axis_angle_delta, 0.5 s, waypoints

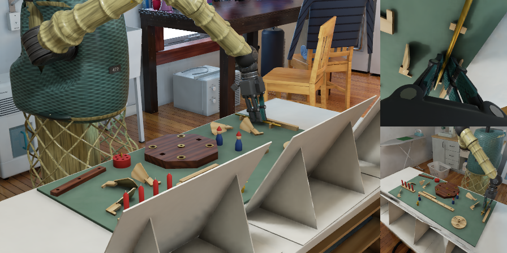R 688 263 37, 26 -2 -96, 7 100 0, 15. Base. Camera 1743 -1377 702, -61 72 -34, 77 64 -2

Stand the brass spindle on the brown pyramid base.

position: -0.1 -0.2 1.4; rotation: 0.53 0.83 -0.20 1.3; gripper: 0.0
base: 0.0 0.0 0.0
